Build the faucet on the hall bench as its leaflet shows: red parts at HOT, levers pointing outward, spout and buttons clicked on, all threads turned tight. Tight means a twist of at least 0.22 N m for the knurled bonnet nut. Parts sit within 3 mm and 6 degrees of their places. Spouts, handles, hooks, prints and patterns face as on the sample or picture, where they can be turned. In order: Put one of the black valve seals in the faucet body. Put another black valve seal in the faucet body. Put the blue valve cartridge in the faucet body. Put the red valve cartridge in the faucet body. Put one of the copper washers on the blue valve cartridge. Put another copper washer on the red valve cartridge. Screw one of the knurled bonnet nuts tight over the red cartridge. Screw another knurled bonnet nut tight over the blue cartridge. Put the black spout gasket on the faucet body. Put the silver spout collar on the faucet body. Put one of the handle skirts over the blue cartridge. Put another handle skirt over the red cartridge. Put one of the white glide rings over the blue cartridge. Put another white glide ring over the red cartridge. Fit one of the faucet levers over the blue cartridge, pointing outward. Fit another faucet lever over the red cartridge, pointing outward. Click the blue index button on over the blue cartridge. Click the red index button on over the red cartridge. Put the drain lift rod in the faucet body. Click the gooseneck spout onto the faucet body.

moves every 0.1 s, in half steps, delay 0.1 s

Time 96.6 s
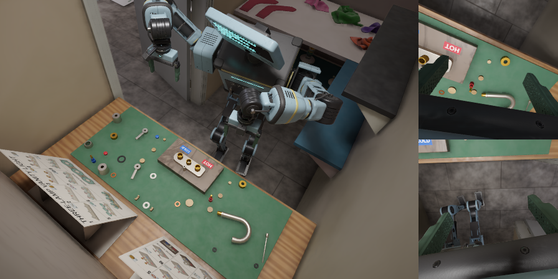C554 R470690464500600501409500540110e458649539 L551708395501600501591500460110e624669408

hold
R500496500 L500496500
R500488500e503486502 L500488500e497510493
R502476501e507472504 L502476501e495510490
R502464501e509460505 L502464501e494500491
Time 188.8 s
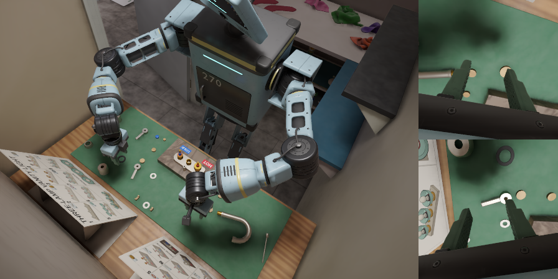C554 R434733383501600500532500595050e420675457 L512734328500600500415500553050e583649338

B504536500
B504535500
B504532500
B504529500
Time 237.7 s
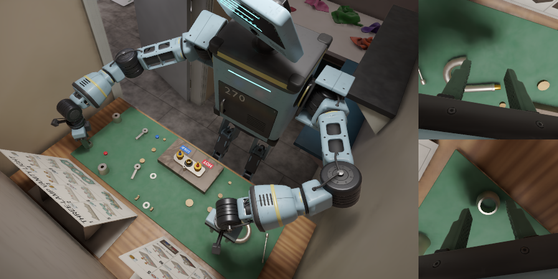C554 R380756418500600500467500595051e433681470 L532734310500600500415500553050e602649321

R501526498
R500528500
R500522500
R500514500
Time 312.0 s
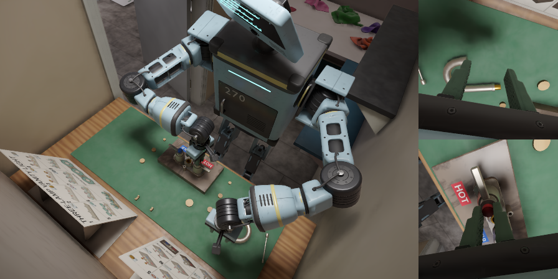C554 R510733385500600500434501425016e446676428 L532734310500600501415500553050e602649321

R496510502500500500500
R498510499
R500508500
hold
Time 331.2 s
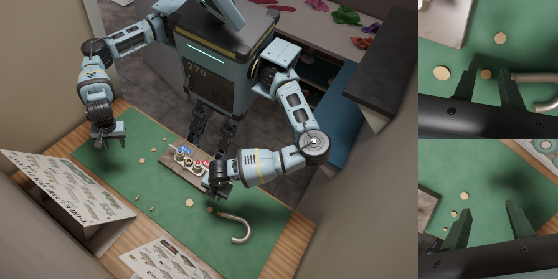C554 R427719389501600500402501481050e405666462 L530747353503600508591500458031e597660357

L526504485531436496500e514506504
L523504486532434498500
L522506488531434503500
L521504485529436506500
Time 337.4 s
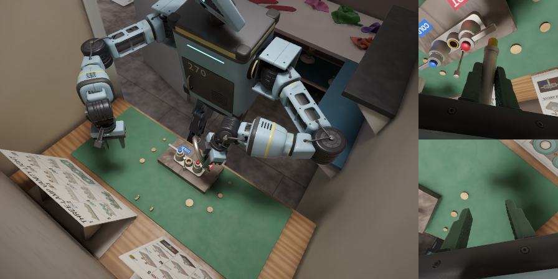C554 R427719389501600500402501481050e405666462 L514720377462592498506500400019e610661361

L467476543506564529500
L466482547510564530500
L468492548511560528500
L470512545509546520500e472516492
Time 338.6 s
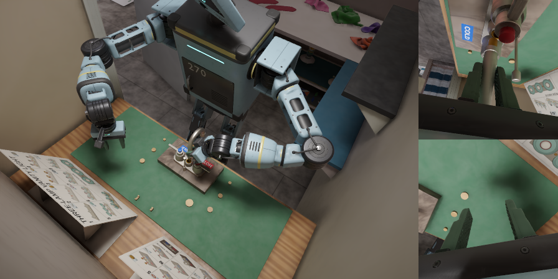C554 R427719388501600500402501481050e405666462 L501730394447577536444500417019e604671360

L500496500
hold
L500498500503502499500
L499500497
L495504492
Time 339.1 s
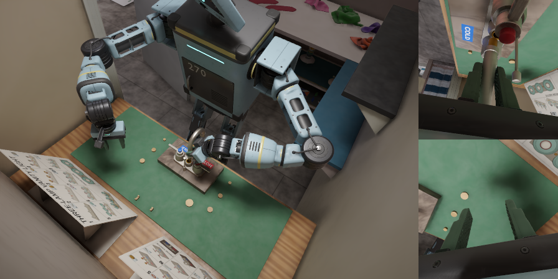C554 R427719389501600500402501481050e405666462 L501730394447576537443501418019e604671360

L494508491
L496510495
L499510497
L500508500
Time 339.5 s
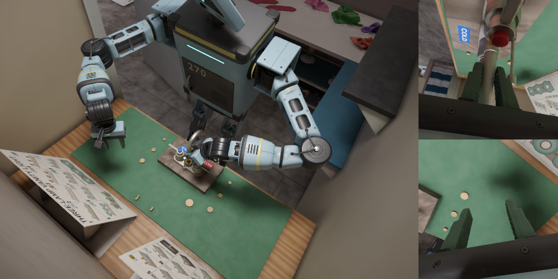C554 R427719388501600500402501481050e405666462 L500733393447576537443501418019e603672360

L502504501
hold
hold
hold
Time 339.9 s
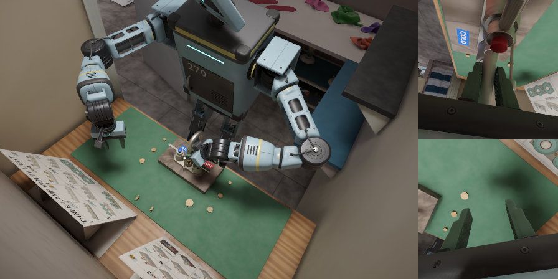C554 R427719388501600500402501481050e405666462 L500734393447576537443501418019e603673360

L500508500
L500516500
L499522502
L498522503
L497520505
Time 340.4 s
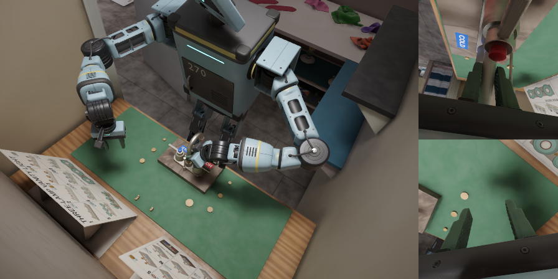C554 R428719388501600500402501481050e405666462 L500737393447576537443501418019e602674360

L495526504
hold
L494526506
hold
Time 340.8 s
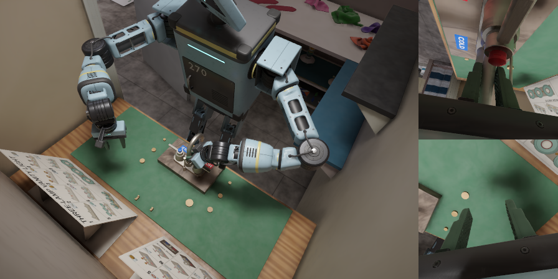C554 R428719389501600500402501481050e405666462 L500737393446576537443500418019e602675361

hold
L497516505
L499508502
L499500502
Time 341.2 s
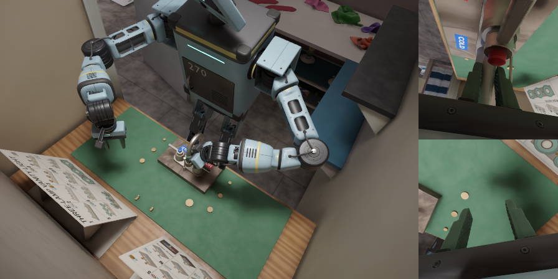C554 R428720389501600501402501481050e405666462 L500737393447576538443501418019e602675360

L500494500
hold
hold
hold
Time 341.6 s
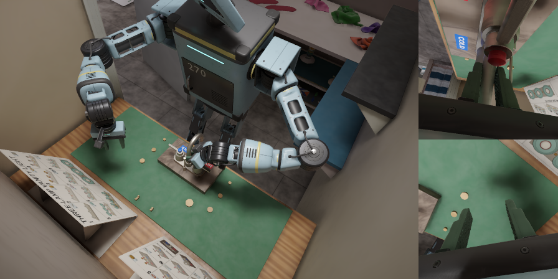C554 R427719388501600500402501481050e405666462 L500737393447576538443501418019e602675360

hold
L500496500498500499510
L500496500498500499507
hold
hold
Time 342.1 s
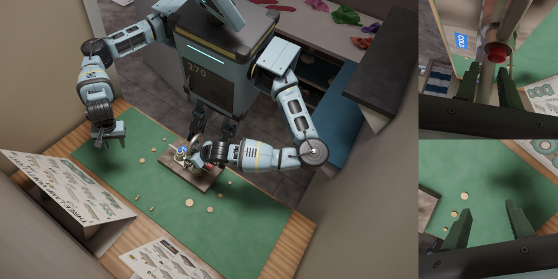C554 R427719388501600500402501481050e405666462 L500736393446576537443500418026e602674360

L503502499
L508492495
L515482491
L524470484
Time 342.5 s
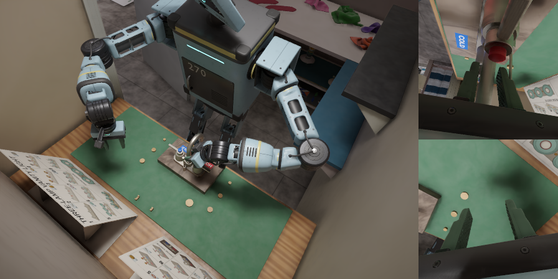C554 R427719388501600500402501481050e405666462 L501736392447576537443500418026e603674360

L528464473499500497524e527470505
L521474447489500484500
L512490423479498469500
L506500405474498458500
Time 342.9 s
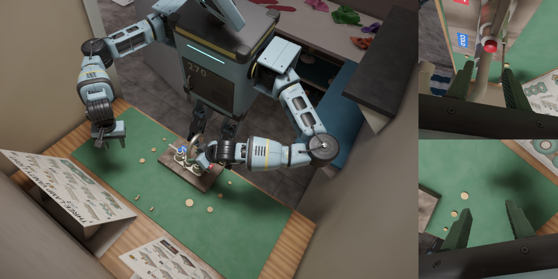C554 R428719389501600500402501481050e405666462 L506729383453582533443500418050e605667360

L505504395470498453500
L507504394468498452500
L506502398469498455500e423466483
L507504413474498463500e432472489
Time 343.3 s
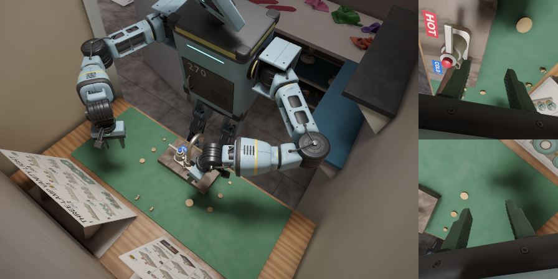C554 R427719389501600500402501481050e405666462 L507730362483598513445502417050e590661356

L505510430480498471500
L503518460487498483500
L501518484
L500512496
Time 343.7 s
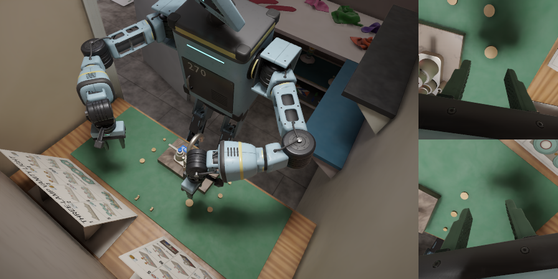C554 R427719388501600500402501481050e405666462 L508732349501600501446501416050e582659355

hold
hold
hold
hold
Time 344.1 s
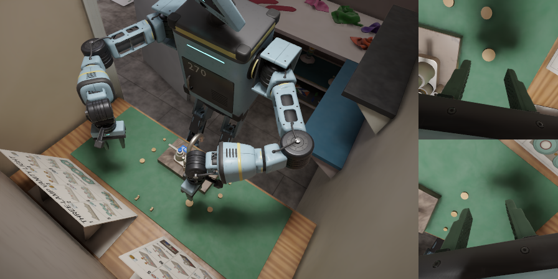C554 R428719389501600500402501481050e405666462 L509733349501600500446501416050e582660355

hold
hold
hold
hold
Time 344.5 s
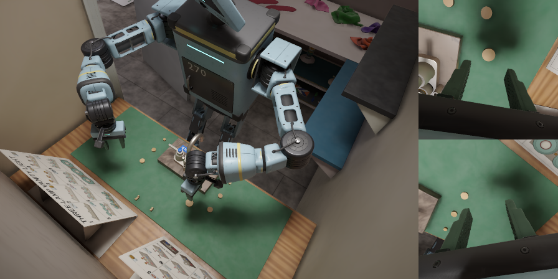C554 R427719389501600500402501481050e405666462 L509733349501600500446501416050e582660355

hold
hold
hold
hold
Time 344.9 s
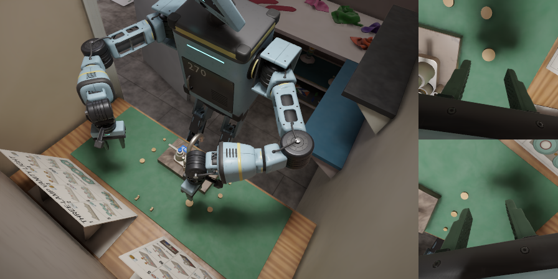C554 R427719389501600500402501481050e405666462 L509733349501600500446501416050e582660355

done
